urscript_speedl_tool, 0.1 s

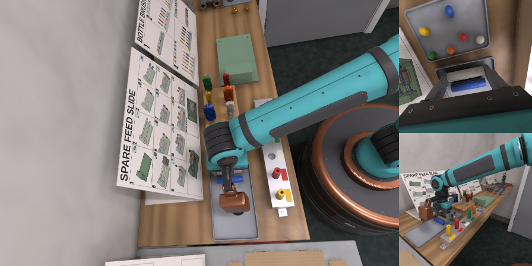R -35 714 210, 0 100 0, 100 0 4, 79. Camera 731, -16 89 44, 98 18 0

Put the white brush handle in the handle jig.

speedl(in_tool([0.002, 0.000, -0.050, 0.00, 0.00, 0.00]), a=5)
rq_move(95)
